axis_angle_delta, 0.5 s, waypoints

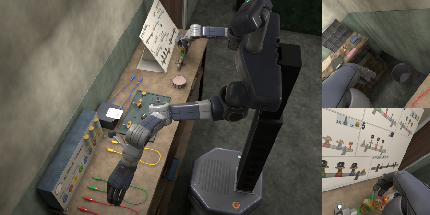R 399 -464 94, 0 -3 -100, 62 -79 2, 56, tips 15 12 124, 24 86 125, 7 81 125, -10 40 65, -22 39 58. L 451 609 341, 0 -1 -100, -41 -91 1, 96, tips 15 12 123, 21 -106 124, 4 -106 125, -13 -107 122, -28 -104 102. Base. Camera 166 1071 1428, 16 -61 -78, -98 -21 -3

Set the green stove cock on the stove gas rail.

right position: 5.6 1.1 -0.5; rotation: 0.04 0.02 1.00 30.5; gripper: 5.4; thumb: 0.0 0.0 0.0; index: 0.0 -0.4 0.1; middle: 0.0 0.0 0.0; ring: 0.0 0.0 0.1; little: 0.0 0.0 0.1
left position: 0.0 0.0 0.0
base: 0.0 0.0 0.0
